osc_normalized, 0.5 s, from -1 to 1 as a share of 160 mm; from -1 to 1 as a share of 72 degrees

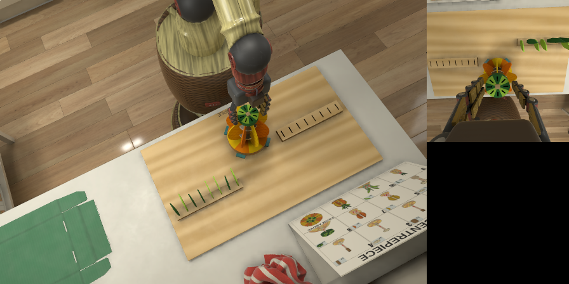R 408 102 201, 1 0 -100, 33 -94 0, 70. Camera 780 29 1028, -34 -4 -94, 12 99 -8

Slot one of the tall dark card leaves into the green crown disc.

[-0.003, 0.003, 0.126, 0.000, 0.000, 0.000, -0.06]
